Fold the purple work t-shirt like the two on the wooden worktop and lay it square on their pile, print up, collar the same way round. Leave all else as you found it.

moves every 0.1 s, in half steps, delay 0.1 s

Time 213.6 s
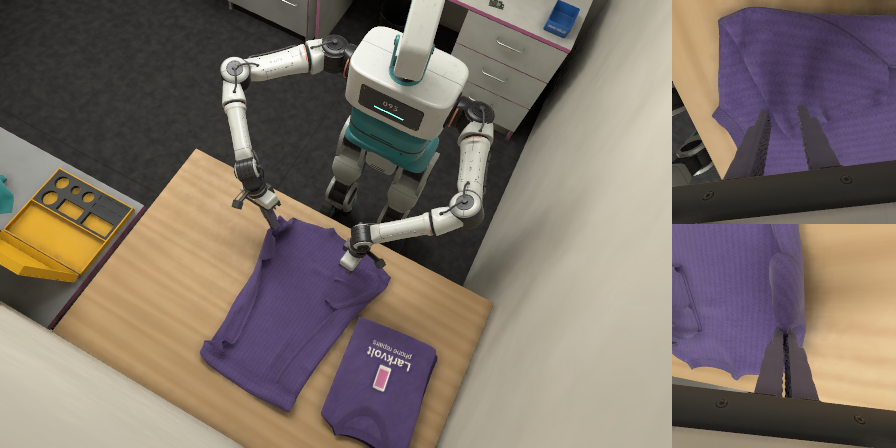C565 R487891423529592475431538561004e457811512 L552904392500600500445500417034e621807401

R480500509497500497500 L479504514500472500500
R482500509497500497500 L479506514500472500500
R487500507497500497500 L480504511500474500500
R493500504 L487502507500484500500
R496500501
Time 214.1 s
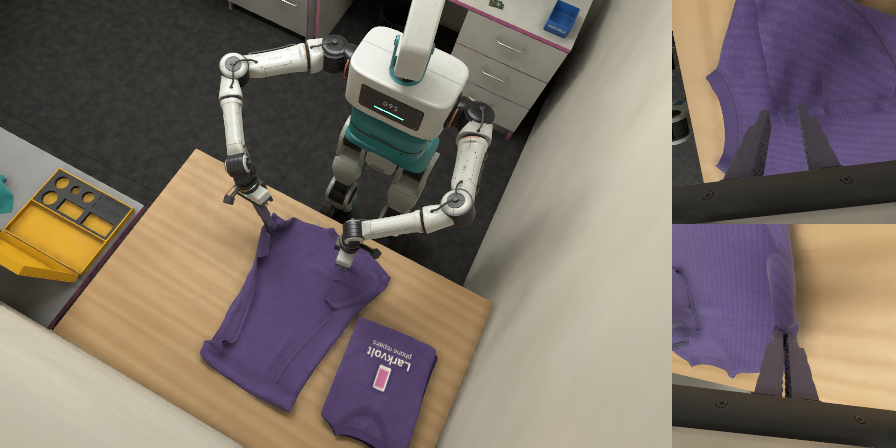C565 R482891425532591472432542560004e455812517 L546904396500600500467500405034e615808402

hold
hold
hold
hold
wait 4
L502512499498494501504
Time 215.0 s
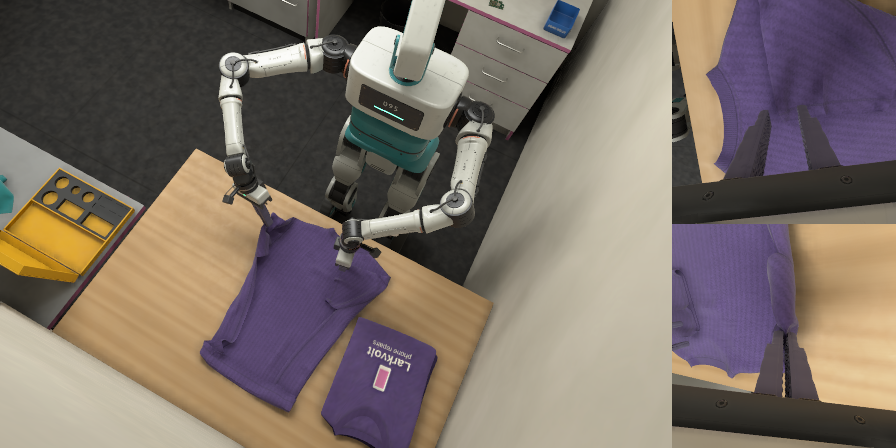C565 R482891425531591472432542560004e455812517 L546905396500600500468500405034e615808402

L503524497496488501506
L503530495498488501500
L501528496498490501500
L501522496
L501516498
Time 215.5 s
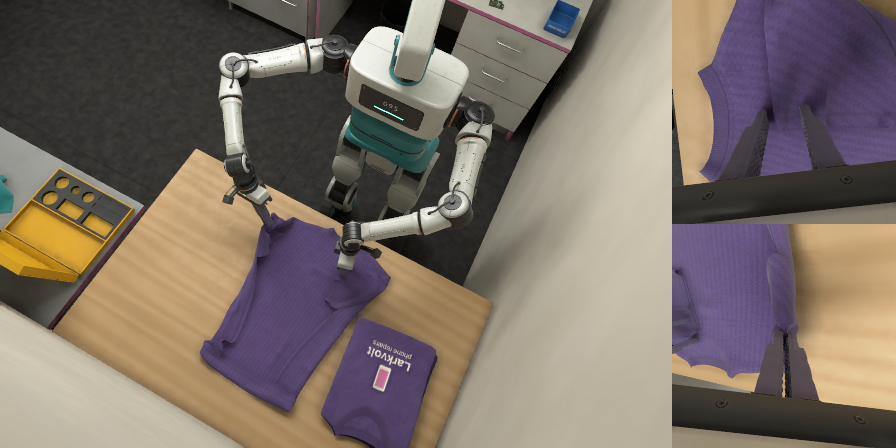C565 R482891425531591472432542560004e455812517 L546911395500600498477498403040e614811403

L502510499
L500506500
L500504500
hold
hold
L500502500500500500495
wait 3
